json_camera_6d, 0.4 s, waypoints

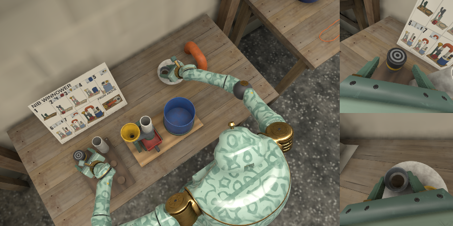R -27 -241 1615, -62 -15 77, 54 -79 29, 59. L -426 225 1388, -68 -20 71, 53 -80 27, 90. Base. Camera 1495, 0 -33 -94
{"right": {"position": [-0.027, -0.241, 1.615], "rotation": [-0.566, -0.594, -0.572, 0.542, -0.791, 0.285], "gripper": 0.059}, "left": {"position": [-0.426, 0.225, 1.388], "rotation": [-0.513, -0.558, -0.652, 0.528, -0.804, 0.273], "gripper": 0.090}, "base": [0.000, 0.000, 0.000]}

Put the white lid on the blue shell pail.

{"right": {"position": [-0.022, -0.238, 1.519], "rotation": [-0.587, -0.563, -0.582, 0.489, -0.819, 0.299], "gripper": 0.042}, "left": {"position": [-0.451, 0.219, 1.415], "rotation": [-0.510, -0.564, -0.650, 0.528, -0.801, 0.281], "gripper": 0.076}, "base": [0.000, 0.000, 0.000]}
